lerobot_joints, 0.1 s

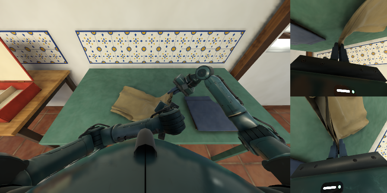R joints 37 33 -29 93 69 -85 62, 521 -152 954, 18 55 -82, 45 69 56, 6. L joints 37 -3 -73 111 -5 -103 37, 390 -111 975, 69 -16 -71, 48 83 28, 5. Torso joints 456. Base. Head 0 48. Camera 108 0 1382, 67 0 -74, 0 -100 0
{"right_j1.pos": 37.3, "right_j2.pos": 32.5, "right_j3.pos": -29.1, "right_j4.pos": 93.3, "right_j5.pos": 69.2, "right_j6.pos": -84.5, "right_j7.pos": 61.9, "right_grip.pos": 5, "left_j1.pos": 36.8, "left_j2.pos": -3.4, "left_j3.pos": -72.5, "left_j4.pos": 110.6, "left_j5.pos": -5.4, "left_j6.pos": -102.8, "left_j7.pos": 37.2, "left_grip.pos": 5, "t1.pos": 455.7, "forward.pos": 0.0, "left.pos": 0.0, "turn_left.pos": 0.0, "pan.pos": 0.1, "tilt.pos": 48.0}

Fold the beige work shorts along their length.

{"right_j1.pos": 40.4, "right_j2.pos": 32.5, "right_j3.pos": -31.6, "right_j4.pos": 93.6, "right_j5.pos": 67.8, "right_j6.pos": -87.1, "right_j7.pos": 58.6, "right_grip.pos": 5, "left_j1.pos": 35.4, "left_j2.pos": -3.1, "left_j3.pos": -72.9, "left_j4.pos": 111.3, "left_j5.pos": -7.6, "left_j6.pos": -102.0, "left_j7.pos": 39.9, "left_grip.pos": 0, "t1.pos": 455.7, "forward.pos": 0.2, "left.pos": 0.0, "turn_left.pos": 0.0, "pan.pos": 0.1, "tilt.pos": 48.0}
